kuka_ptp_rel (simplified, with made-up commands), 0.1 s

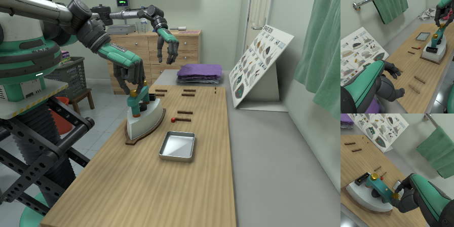R joints 122 41 -110 130 -119 70 -94, 444 -43 158, 4 -2 -100, 98 19 3, 7, tips 15 31 124, 15 61 125, 7 45 62, -10 42 56, -22 41 51. L joints 129 92 -119 113 110 -56 -9, 451 312 156, -13 -23 -96, -87 49 0, 36, tips 15 -21 125, 24 -73 126, 7 -72 126, -10 -40 66, -21 -39 59. Torso joints 220. Base. Camera 669 -533 364, -21 85 -48, 98 21 -4

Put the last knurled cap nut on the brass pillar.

R: PTP_REL {A1 -0.21, A2 -2.72, A3 0.49, A4 -0.74, A5 0.29, A6 4.82, A7 6.85}
R: GRIP(0.0)
L: PTP_REL {A1 -0.01, A2 0.02, A3 -0.01, A4 -0.07, A5 0.06, A6 0.00, A7 -0.10}
L: GRIP(36.4)
